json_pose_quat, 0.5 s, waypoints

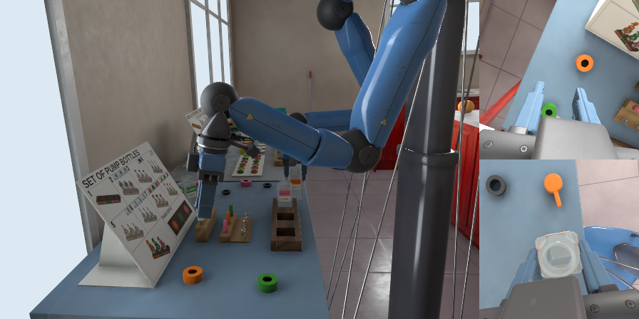R 188 -295 91, -9 -36 -93, -97 23 0, 51. L 553 216 212, 21 0 -98, 0 -100 0, 40. Base. Camera 584 927 499, -15 -95 -26, -98 17 -5
{"right": {"position": [0.188, -0.295, 0.091], "rotation": [0.149, 0.608, -0.771, 0.117], "gripper": 0.051}, "left": {"position": [0.553, 0.216, 0.212], "rotation": [0.001, 0.994, 0.001, 0.105], "gripper": 0.040}, "base": [0.000, 0.000, 0.000]}

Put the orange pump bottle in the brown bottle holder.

{"right": {"position": [0.271, -0.283, 0.131], "rotation": [0.124, 0.763, -0.632, 0.064], "gripper": 0.040}, "left": {"position": [0.553, 0.216, 0.210], "rotation": [-0.001, 0.995, 0.002, 0.102]}}
